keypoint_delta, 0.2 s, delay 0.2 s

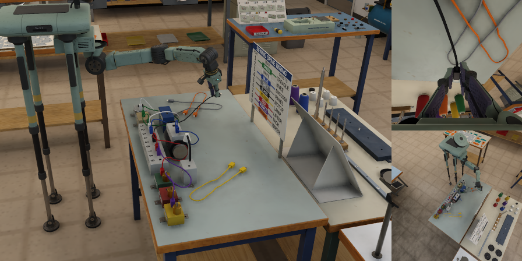R 116 964 2141, 18 93 33, -53 -19 82, 14. Base. Camera 1060, 1 49 87, 100 -1 0

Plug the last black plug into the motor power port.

R501500500472505504525497497 B500500500
